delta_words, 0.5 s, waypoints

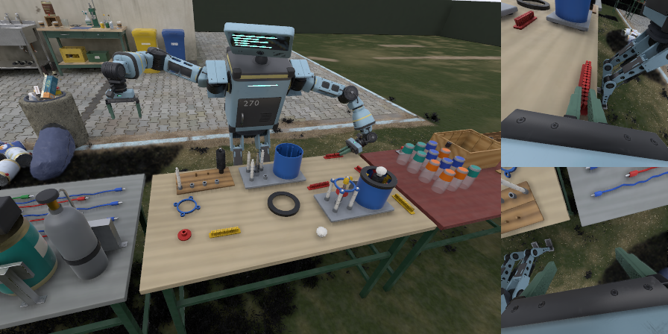R -583 504 1070, 0 100 0, -97 0 -24, 110. L 621 807 1279, -86 47 -22, -25 0 97, 13. Base. Camera 833, 3 59 80, 100 -4 0

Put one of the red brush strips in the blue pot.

L left 19 up 129 near 10 tipnear 2 cw 1 tipright 5 close 5
